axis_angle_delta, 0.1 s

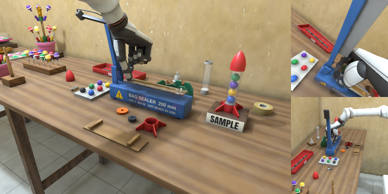R 653 -196 106, 0 0 -100, 100 -5 0, 4, tips 10 47 177, 34 80 179, 10 64 99, -14 59 88, -30 58 80. Base. Camera 59 -600 344, 79 45 -42, 49 -87 0

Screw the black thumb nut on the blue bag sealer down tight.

position: 0.0 0.0 0.0; rotation: 0.14 0.77 -0.63 0.1; gripper: 0.0; thumb: 1.4 1.2 -0.4; index: -0.7 -1.3 -0.6; middle: 0.0 0.0 -0.1; ring: 0.0 0.0 0.0; little: 0.0 0.0 0.0
base: 0.0 0.0 0.0
